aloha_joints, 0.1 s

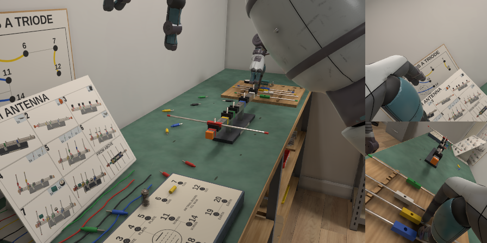R joints 90 57 -92 46 135 -83 -112, 696 -591 38, 0 6 -100, 0 100 6, 2, tips 22 41 152, 24 73 154, 8 54 92. L joints 34 58 28 114 69 -78 1, 625 548 452, 42 -7 -91, -89 16 -42, 119, tips 21 14 152, 30 -130 154, 6 -130 154. Torso joints 508. Base. Camera 286 1056 498, 42 -83 -37, -89 -45 0
[0.590, 1.014, 0.487, 1.998, 1.208, -1.362, 0.016, 1.00, 0.021, 0.014, 0.152, 0.030, -0.130, 0.154, 0.006, -0.130, 0.154, 1.573, 1.001, -1.610, 0.798, 2.359, -1.441, -1.960, 0.02, 0.022, 0.041, 0.152, 0.024, 0.073, 0.154, 0.008, 0.054, 0.092, 0.508, 0.000, 0.000, 0.000]

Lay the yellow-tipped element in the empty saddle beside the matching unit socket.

[0.589, 1.014, 0.488, 1.998, 1.208, -1.362, 0.016, 1.00, 0.021, 0.013, 0.152, 0.030, -0.130, 0.154, 0.006, -0.130, 0.154, 1.569, 1.002, -1.609, 0.803, 2.357, -1.435, -1.959, 0.01, 0.022, 0.043, 0.152, 0.024, 0.070, 0.153, 0.008, 0.054, 0.090, 0.508, 0.000, 0.000, 0.000]
